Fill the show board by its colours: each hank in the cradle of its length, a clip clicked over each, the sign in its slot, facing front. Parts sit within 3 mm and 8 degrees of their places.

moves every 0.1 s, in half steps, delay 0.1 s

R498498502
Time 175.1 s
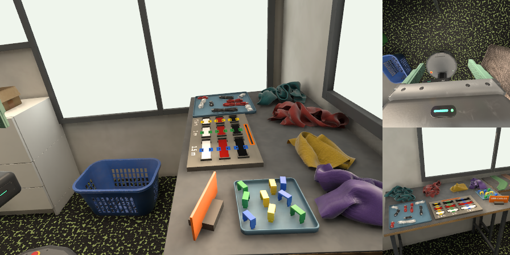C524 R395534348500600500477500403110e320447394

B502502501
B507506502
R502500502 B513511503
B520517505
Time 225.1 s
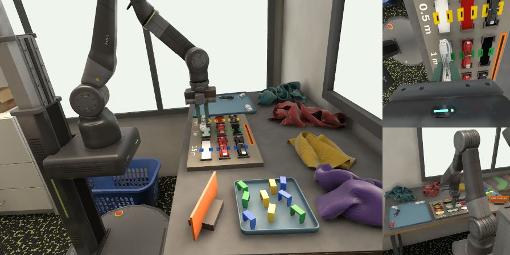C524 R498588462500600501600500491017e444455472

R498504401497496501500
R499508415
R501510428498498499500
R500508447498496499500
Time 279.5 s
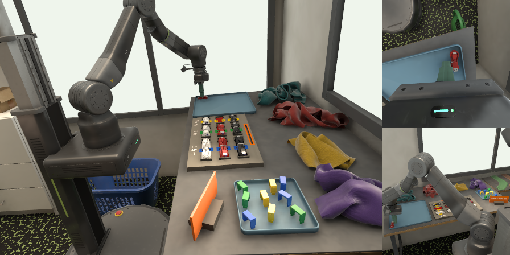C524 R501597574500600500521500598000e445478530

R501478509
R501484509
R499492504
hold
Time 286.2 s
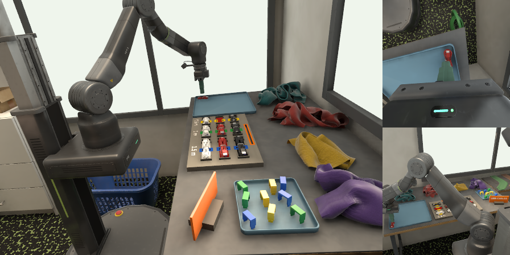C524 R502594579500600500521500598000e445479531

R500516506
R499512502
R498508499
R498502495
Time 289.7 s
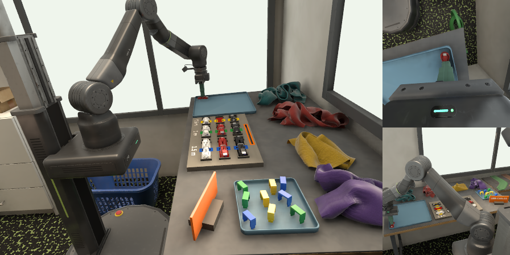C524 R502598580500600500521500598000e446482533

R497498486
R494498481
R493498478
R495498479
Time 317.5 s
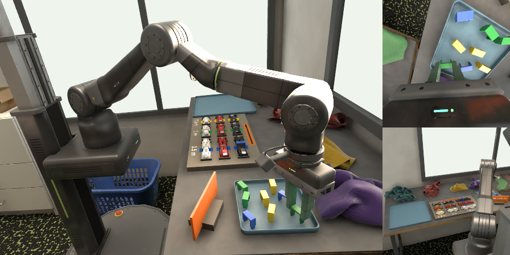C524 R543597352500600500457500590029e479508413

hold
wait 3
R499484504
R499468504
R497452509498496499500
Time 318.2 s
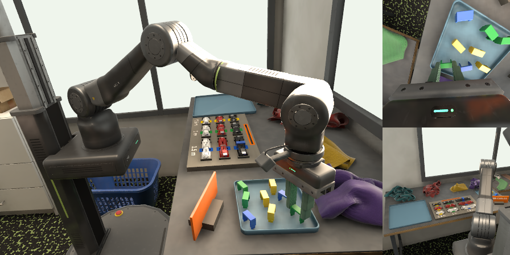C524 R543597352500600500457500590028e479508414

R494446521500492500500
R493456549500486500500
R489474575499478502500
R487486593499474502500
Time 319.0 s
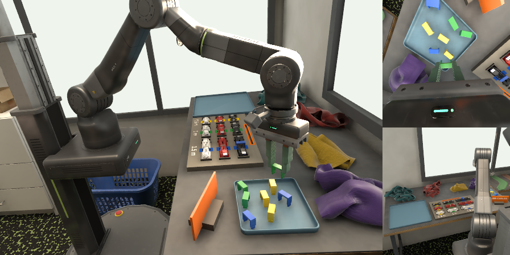C524 R539585379500600499435500576028e473485430

R486498601502474501500
R486498601500474500500
R485498603500474500500
R485498603500474500500
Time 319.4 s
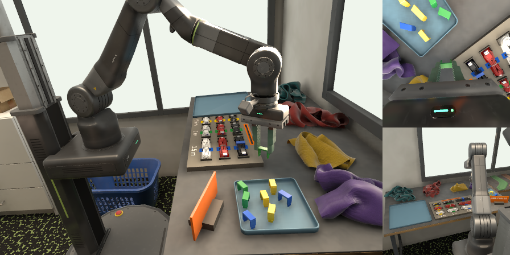C524 R537585398500600500422500563028e470476442

R485498603502474501500
R484498603502474501500
R484498601500474500500
R486498601500474500500
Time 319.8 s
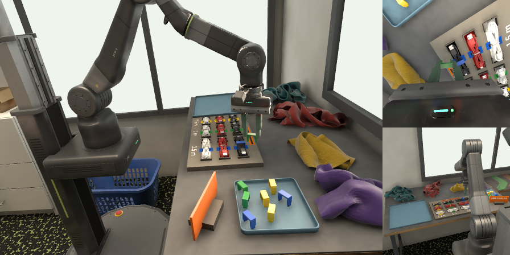C524 R534585421500600500411500546028e466470454

R486498601502474501500
R486502597502476501500
R485502593501476498500
R487504581501476498500
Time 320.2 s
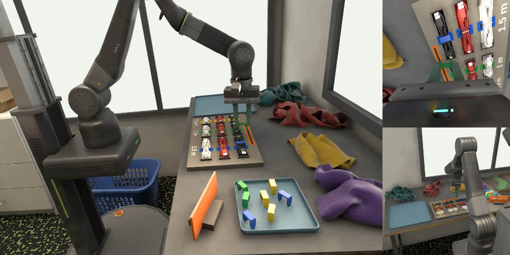C524 R531585446500600500403500526028e463466465

R490504567502478501500
R493506549502482501500
R495504532500486500500
R496502518500492500500
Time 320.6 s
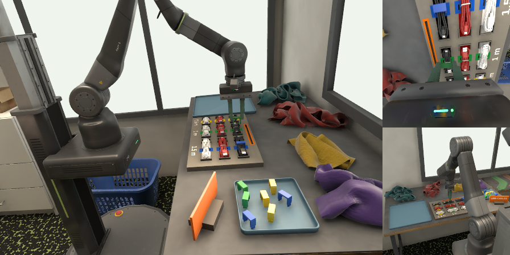C524 R529586460500600500401500510028e461465473

R497500508
hold
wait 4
R499498497
hold
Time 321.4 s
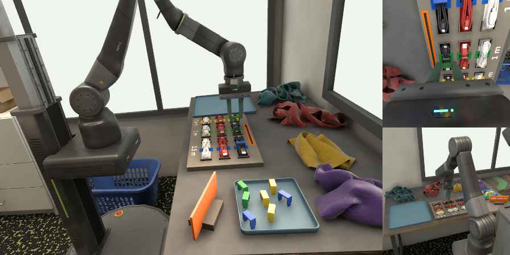C524 R528587464500600500400500505028e461465474

hold
hold
R498510499
R497520501
R497522501
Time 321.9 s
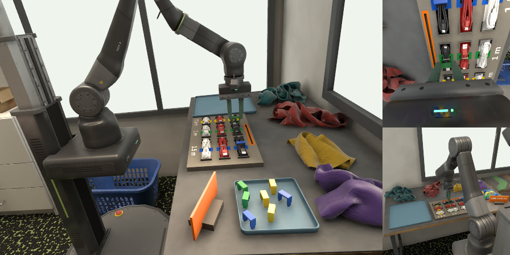C524 R528587464500600500400500506028e461466474

R497522501
R498520499
R498514499
R498510499
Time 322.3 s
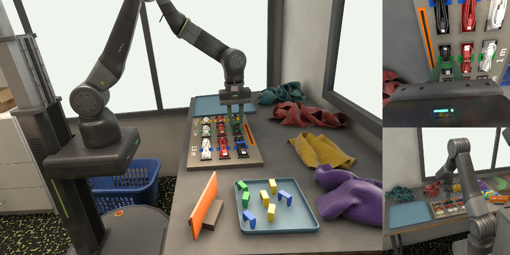C524 R528592464500600500400500506028e464468474

R498510499
hold
hold
hold
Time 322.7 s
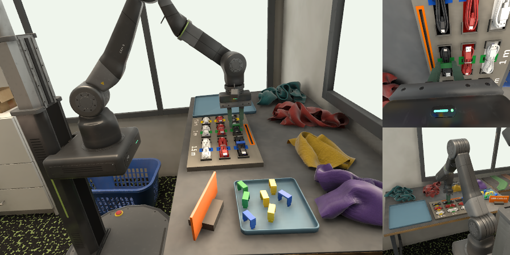C524 R528595464500600500400500506028e465469474

R498508499
R498518499
R498522499
R498530499
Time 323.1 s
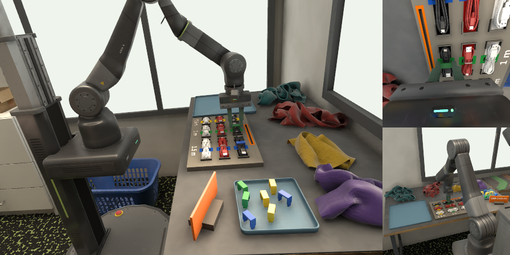C524 R528595464500600500400500505028e466469474

R498532499
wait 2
R498520499
R498512499
R498504499
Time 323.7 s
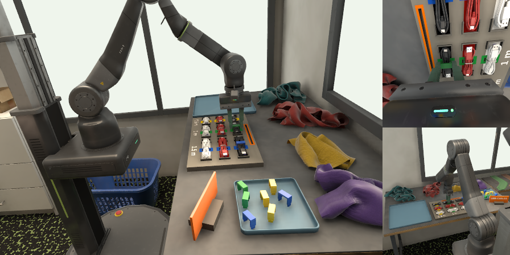C524 R529596464500600500400500506028e466470474

R498500499
R498498499
R498496499
hold
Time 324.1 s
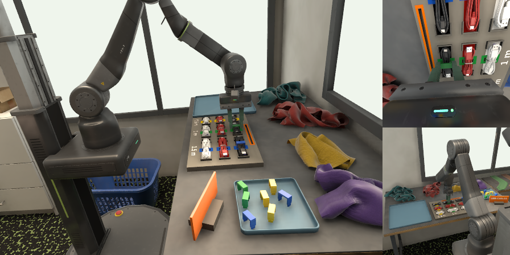C524 R529596464500600500400500506028e466470474

hold
R498496499500498500511
hold
hold
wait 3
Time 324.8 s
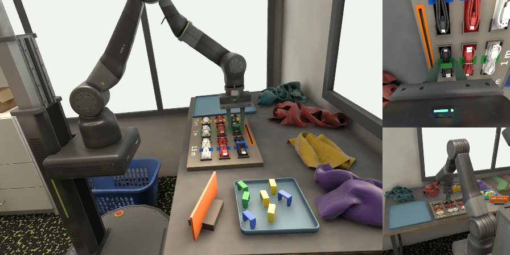C524 R529596464500600500400500505036e466469474

R498494499
R498480499
R497468490500504500500
R494462475500510500500
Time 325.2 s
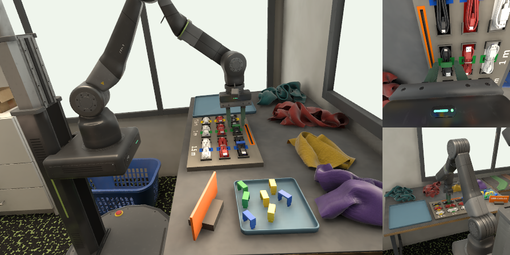C524 R529593464500600500400500505039e465468474

R491468448500518500500
R490480417500524500500
R488490400500526500500
R486496393500528500500
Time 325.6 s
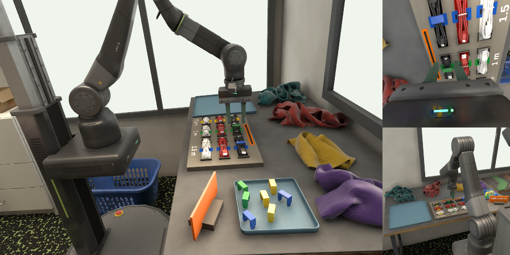C524 R527587452500600500402500517039e461465468

R487498391500528500500
R488500389500528500500
R488500389498526499500
R487500391498526499500
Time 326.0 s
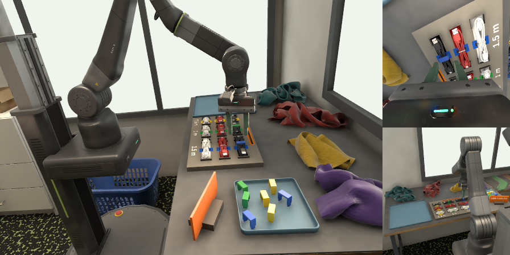C524 R525587428500600501408500538039e461466456

R486498393500528500500
R487498391500528500500
R487500391497528501500
R487498391497528501500
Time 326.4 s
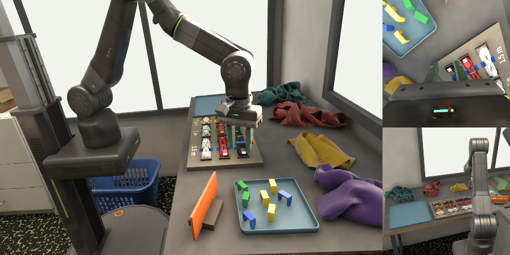C524 R522587404500600501418500557039e462470443

R486498393500526500500
R487498391498526499500
R488500393498528499500
R488500400498528499500
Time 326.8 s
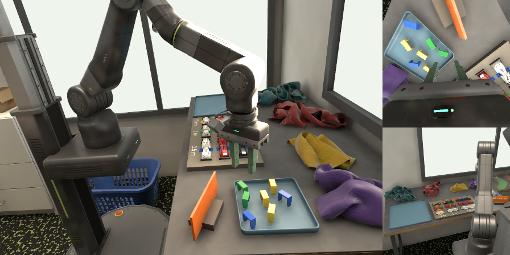C524 R520587379500600500431500573039e463475430

R489500409498526499500
R490502422500524500500
R492502440500522500500
R494502457498516499500
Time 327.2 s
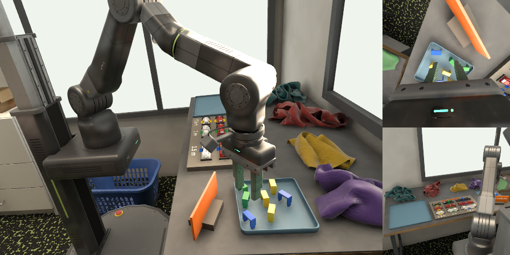C524 R517587358500600501447499585039e464483418

R496500475498510499500
R497500490500506500500
R497498497
hold
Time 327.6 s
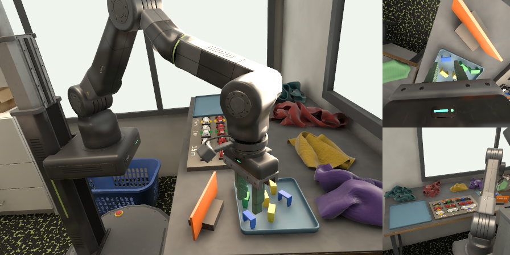C524 R517588351500600500456500590039e464486414

hold
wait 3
R499498504
hold
R499498504
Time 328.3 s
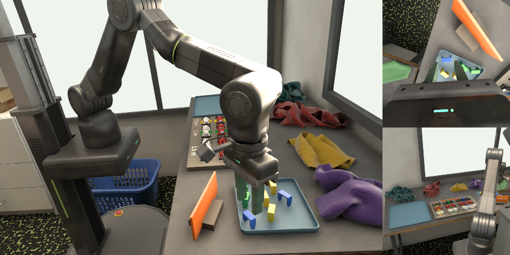C524 R517588351500600500456500590039e464486414

hold
hold
R499504502
R499512504
R497522503
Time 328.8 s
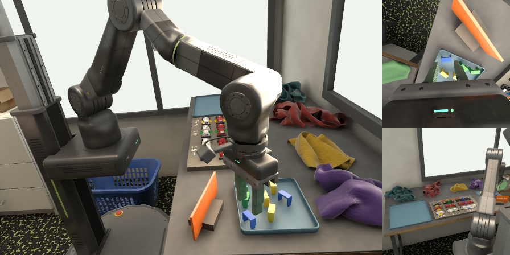C524 R517588351500600500456500590039e464487414

R497526501
R497528501
R499526502500500500461
R499518502
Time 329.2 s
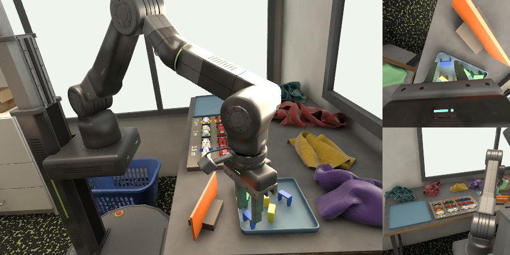C524 R517595352500600500456499590039e465489413

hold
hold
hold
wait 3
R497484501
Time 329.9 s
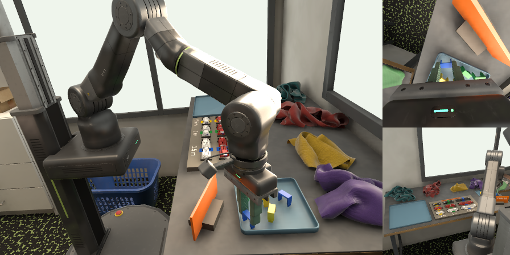C524 R517597352500600500456500590028e466490413

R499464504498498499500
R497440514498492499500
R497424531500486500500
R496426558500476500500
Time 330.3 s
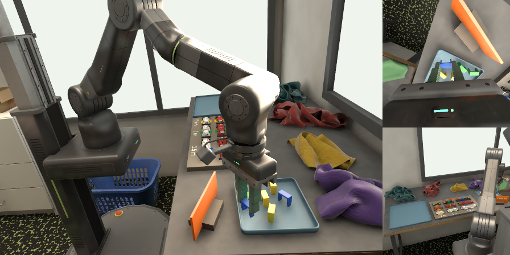C524 R517590353500600500453500588028e464486415

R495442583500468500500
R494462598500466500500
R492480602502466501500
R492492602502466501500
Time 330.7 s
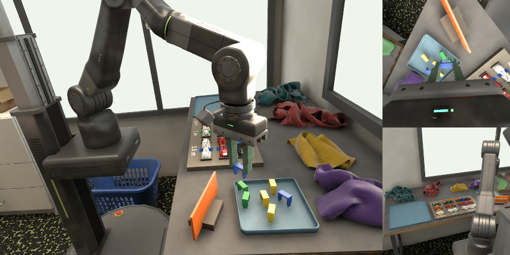C524 R516577372500600500433501574029e458473427

R492496602500466500500
R494496604500466500500
R494498604500464500500
R492500602502464501500
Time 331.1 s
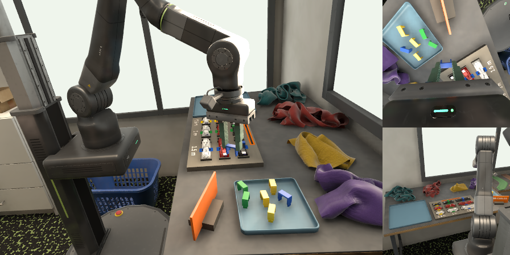C524 R514576392500600500417500556028e454465440

R492500602502466501500
R494506598500466500500
R493516593500466500500
R494528581502468501500
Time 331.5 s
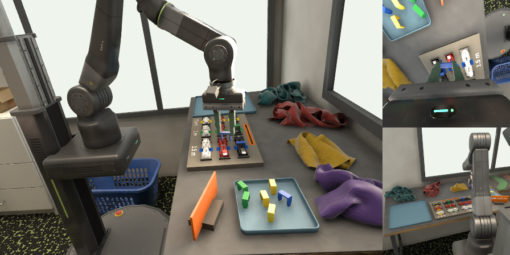C524 R513578416500600499404500529028e451460451

R495534566502470501500
R495534549500476500500
R496526533501484498500
R498516518501490498500
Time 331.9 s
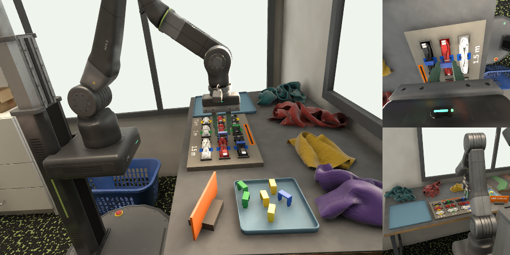C524 R512585430500600500400500508028e453460457

R497508508
R497502503
hold
hold
hold
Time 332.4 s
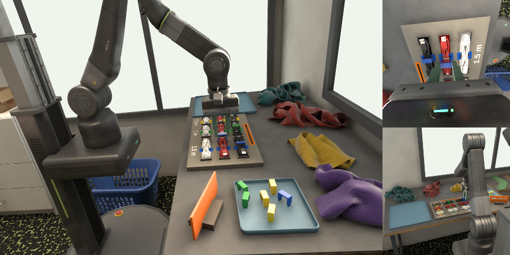C524 R512587431500600500400500505028e454461458

hold
hold
R499500497
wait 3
R497508501
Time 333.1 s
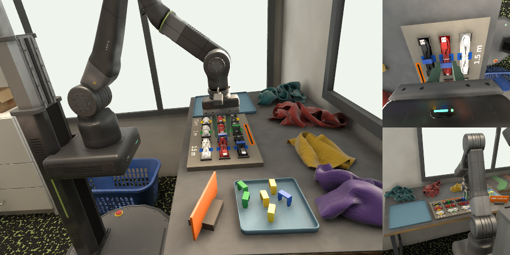C524 R512587431500600500400500505028e454461458

R499518502
R499524502
R497522501
R497518501
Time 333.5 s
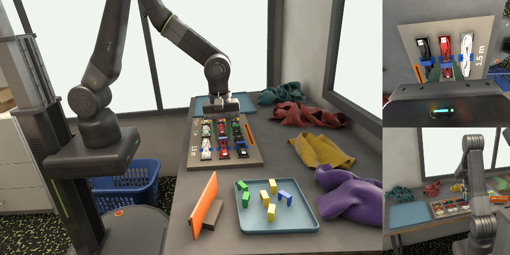C524 R512590431500600500400500505028e456463457

R499514502
R499512502
R497510501
hold
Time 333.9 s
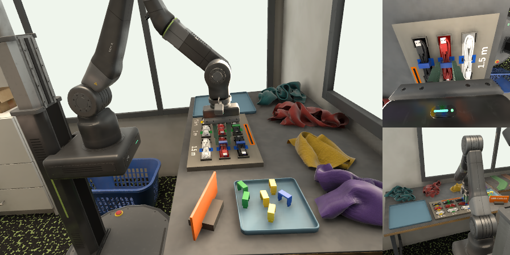C524 R512594431500600500400500506028e459464457

hold
hold
R498508499
R498516499
R497522501
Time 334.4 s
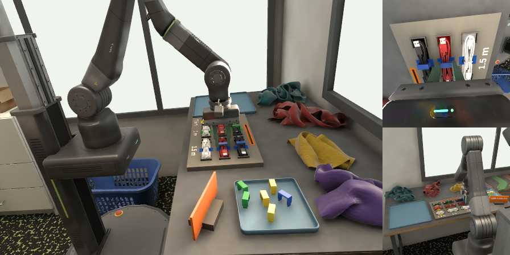C524 R512596431500600500400500505028e460465457

R497528501
R497530501
hold
hold
R497520501
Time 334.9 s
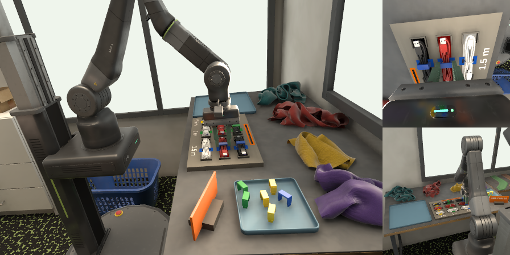C524 R512596431501600499400501505028e460465457

R497512501
R497504501
R497500501
R497498501
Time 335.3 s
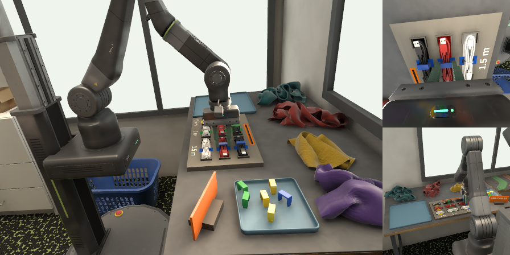C524 R512596431501600500400501506028e460465457

R497496501
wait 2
R497496501502500501510
R497496501502500501509
hold
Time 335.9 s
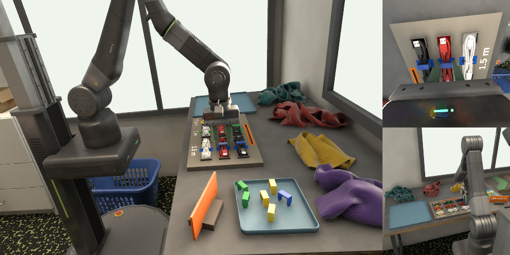C524 R512596431501600500400501506028e460465457

hold
R500492500
R500480500500498500500
R500468496500494500500
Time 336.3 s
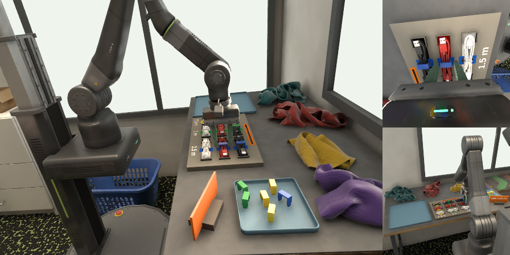C524 R512595431500600500400500506037e459465457

R502462488500486500500
R509466476500478500500
R516480463499470502500
R520492456500466500500
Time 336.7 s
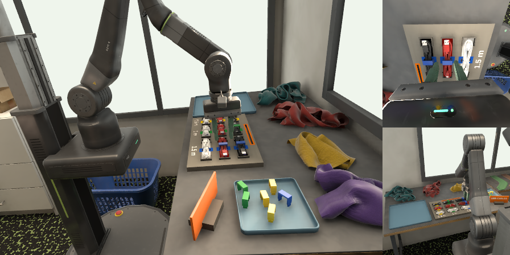C524 R513588428500600500400500495037e455462456

R519498454500464500500
R519498454498464499500
R520498452498464499500
R520498452500464500500
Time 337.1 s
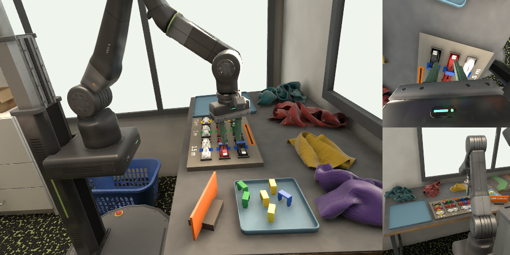C524 R517587419500600500404500472037e459465451

R520498452500466500500
R519500454500466500500
R519498454498464499500
R519500454498464499500
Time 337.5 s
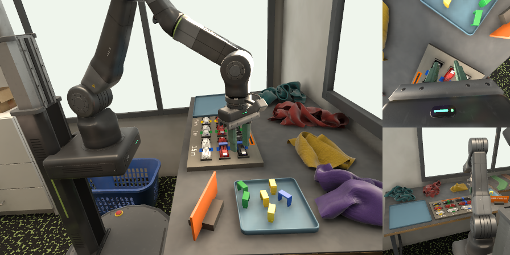C524 R523587407500600500417500444037e462469445

R520498452500464500500
R520498452500466500500
R519498454500466500500
R519500454500464500500
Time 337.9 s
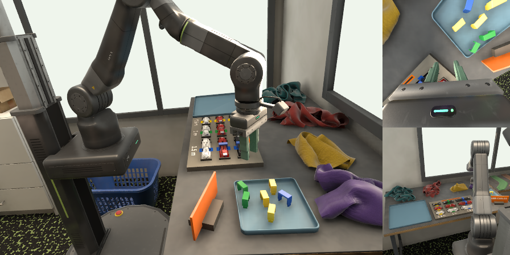C524 R527587398500600500433500426037e466474439

R519500454498464499500
R521498454498464499500
R518498456500466500500
R517500459501466498500
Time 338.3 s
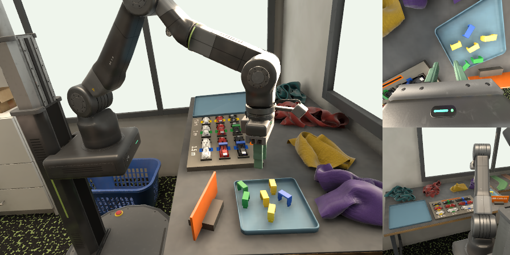C524 R532587386500600500459500409037e469480434

R514502467500468500500
R511502476498472499500
R508502484498480499500
R503500491500488500500
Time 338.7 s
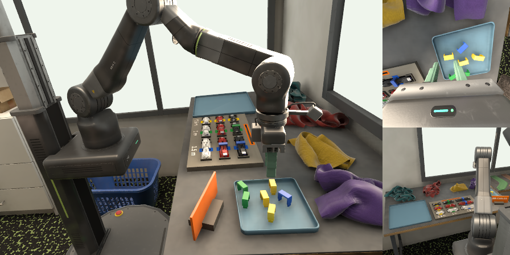C524 R536587378499600500480500402037e472485429

R500500496500492500500
hold
R499498502
R499498502
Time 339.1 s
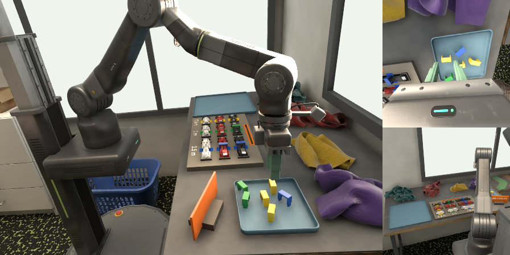C524 R537588376500600500489500401037e473486428

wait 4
R499498504
hold
hold
hold
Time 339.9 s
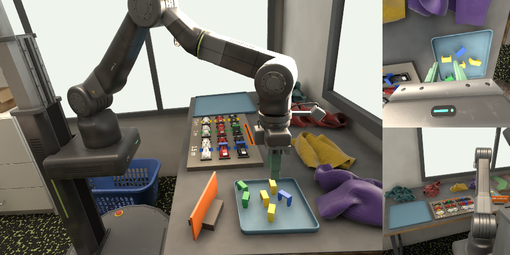C524 R537588376500600500489500401037e473486428

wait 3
R497504501
R497512501
R497522503
R497526503
R499528502
